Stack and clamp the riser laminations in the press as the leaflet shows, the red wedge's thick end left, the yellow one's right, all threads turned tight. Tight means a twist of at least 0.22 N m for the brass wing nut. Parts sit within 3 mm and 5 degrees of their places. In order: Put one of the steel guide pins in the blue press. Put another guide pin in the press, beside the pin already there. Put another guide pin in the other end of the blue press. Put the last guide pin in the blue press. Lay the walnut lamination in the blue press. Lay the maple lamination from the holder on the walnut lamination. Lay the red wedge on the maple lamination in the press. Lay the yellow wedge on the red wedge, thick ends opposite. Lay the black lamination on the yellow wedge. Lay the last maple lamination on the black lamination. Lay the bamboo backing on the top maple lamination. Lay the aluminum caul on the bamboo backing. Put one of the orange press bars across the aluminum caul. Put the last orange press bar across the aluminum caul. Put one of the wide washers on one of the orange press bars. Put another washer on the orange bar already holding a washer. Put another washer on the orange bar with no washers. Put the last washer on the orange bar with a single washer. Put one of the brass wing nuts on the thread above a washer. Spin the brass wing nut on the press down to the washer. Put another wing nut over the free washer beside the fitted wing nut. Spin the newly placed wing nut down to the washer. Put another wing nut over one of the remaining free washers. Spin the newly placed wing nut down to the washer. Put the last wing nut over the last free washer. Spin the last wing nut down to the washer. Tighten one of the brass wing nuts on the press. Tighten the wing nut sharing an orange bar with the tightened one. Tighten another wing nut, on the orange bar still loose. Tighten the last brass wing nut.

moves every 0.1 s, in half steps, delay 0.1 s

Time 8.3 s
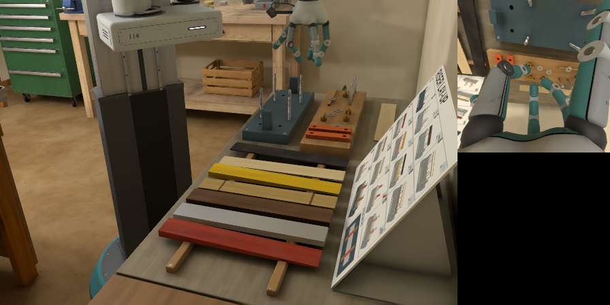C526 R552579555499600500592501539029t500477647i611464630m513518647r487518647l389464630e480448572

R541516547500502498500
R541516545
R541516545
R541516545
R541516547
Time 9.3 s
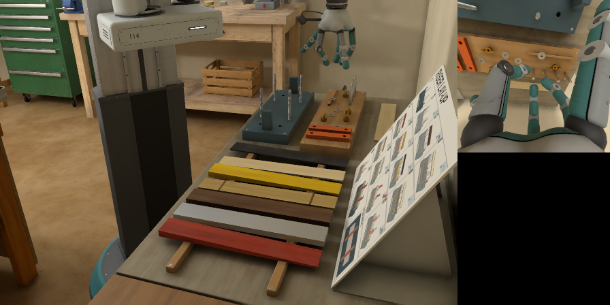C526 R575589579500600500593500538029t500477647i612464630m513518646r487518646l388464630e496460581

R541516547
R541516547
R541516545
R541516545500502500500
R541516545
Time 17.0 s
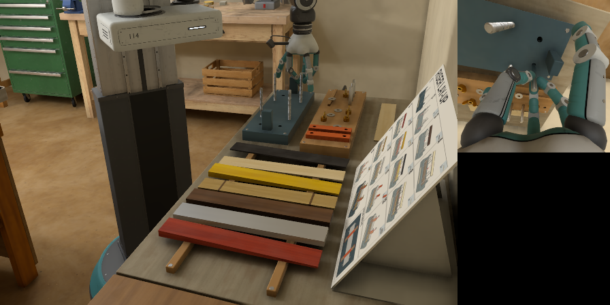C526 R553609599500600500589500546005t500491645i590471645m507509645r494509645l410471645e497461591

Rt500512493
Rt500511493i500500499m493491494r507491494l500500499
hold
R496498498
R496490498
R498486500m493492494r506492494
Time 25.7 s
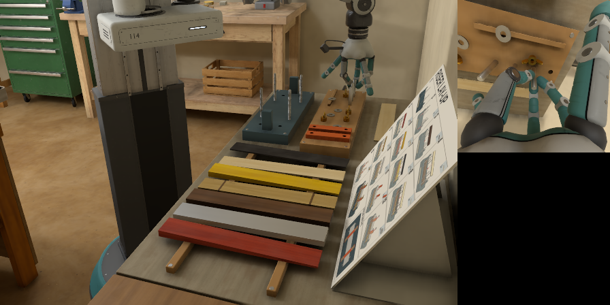C526 R595613593500600500589500546006t500490646i608465634m507509646r493509646l392465634e514487588

R498466500t500506497i494502504m496494497r503495497l506502504
R496446502500498500500i494502504l506502504
R488434504500492500500
R462436509500472500500i494502503m496495497l506502503
R432446512500450500500t500505497i494502503m497496497r503496498l506502503
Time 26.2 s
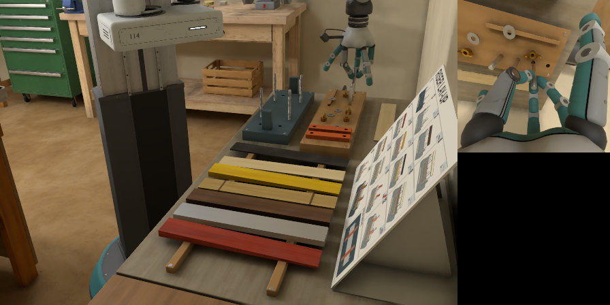C526 R594602594501600500588499548006t500489646i598468641m507509646r493509646l402468641e510479588

R405456517498430500500t500504498m497497498r502497499
R389464523498418502500i497501502m498497498r502498499l503501502
R383468525500412502500t500503498i500499500l500499500
R383472523500412502500i503499498m499498498l497499498
R385490521500414502500t500502499i505498497m499498499r501499499l495498497
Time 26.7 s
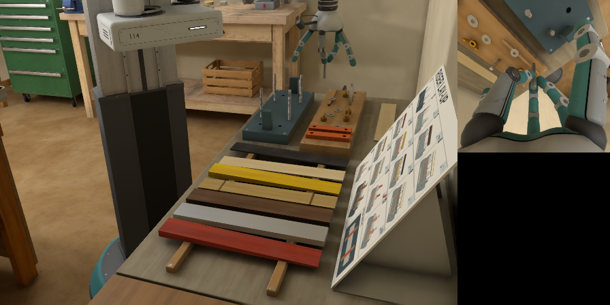C526 R569591599501600500539500592006t500489646i593470644m507509646r493509646l407470644e494458590

R391510521500420502500i507498496m499499499l493498496
R413536517500434502500t500503498m497497498r502498498
R436554512500450500500t500504498i502500499r502497498l498500499
R456554507500468500500i499501501l501501501
R470542505500480500500t500505497i497501502m497496497l503501502
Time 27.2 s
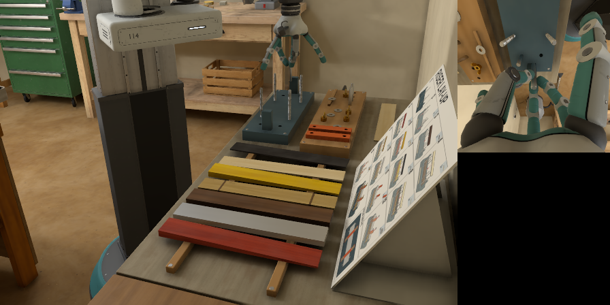C526 R542598604501600500470500595007t500489646i599468640m507509646r493509646l401468640e486452593

R484530502500488500500i496501502r503496498l504501502
R492522500i496501502l504501502
R498512500i496501502l504501502
Rt500506497i496501502m496495497r503496497l504501502
R498498498i495501502l505501502
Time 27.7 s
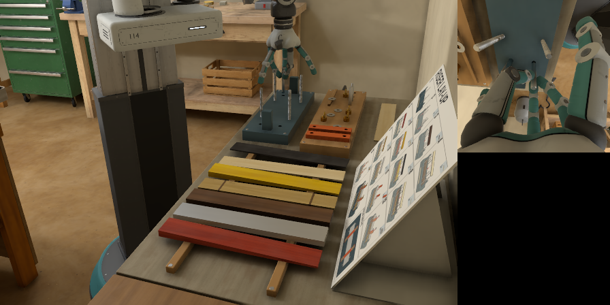C526 R540605604501600500463500593006t500489646i594469642m507509646r493509646l406469642e489454594

Ri496501502l504501502
hold
hold
hold
R498502500t500505497m497496497r503497498
R498508500
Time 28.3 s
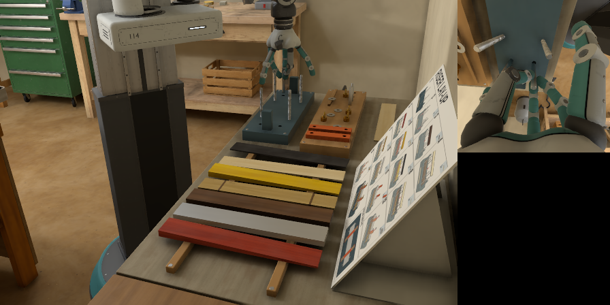C526 R540605604501600500463500593006t500489646i590470645m507509646r493509646l410470645e489454594

R498510500
R498508500i501500500l499500500
R498508500i500501500r503496497l500501500
R498508498t500506497m496495497
R498506498
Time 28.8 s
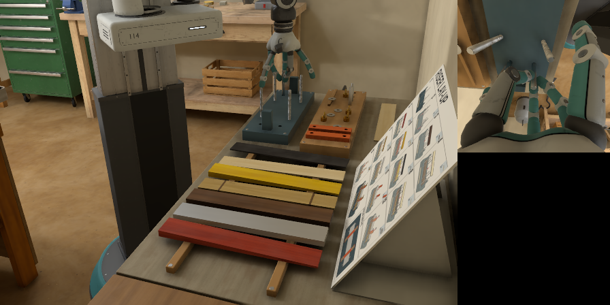C526 R540608604501600500463500593006t500489646i590471645m507509646r493509646l410471645e491456594

Ri499500500l501500500
R498498500r503495498
Rr503496498
hold
Rt500505497m497496497
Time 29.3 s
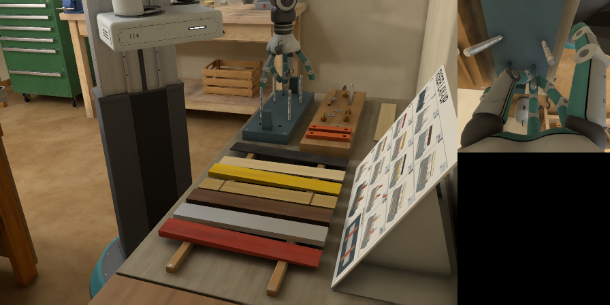C526 R540609604501600500464500593006t500489646i589471645m507509646r493509646l411471645e491456594

R498500500t500504498i502499499m498497498r502497498l498499499
R498506498i504499499l496499499
R498514498t500503498i505498498r502498498l495498498
R498518498i505498498l495498498
R498518498i504499498m498498498l496499498
Rt500505498m497497498r502497499
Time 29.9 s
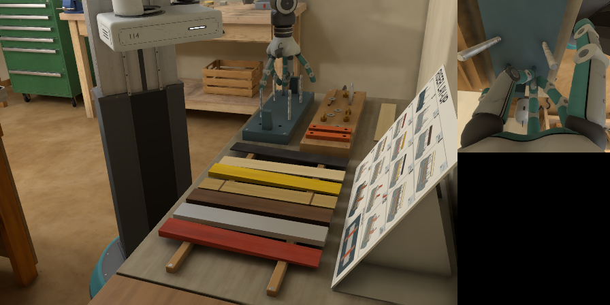C526 R540612604501600500463500593007t500489646i594470643m507509646r493509646l406470643e493458594

R498500500t500507497i499500500m496496497r503496498l501500500
R496500500t500508496m495494497r504494497
Rt500507496i497501502m496494496r504495496l503501501
Rt500504498i498501501m497496498r503496498l502501501
Rt500501499i500501500m499499499r501499499l499500500
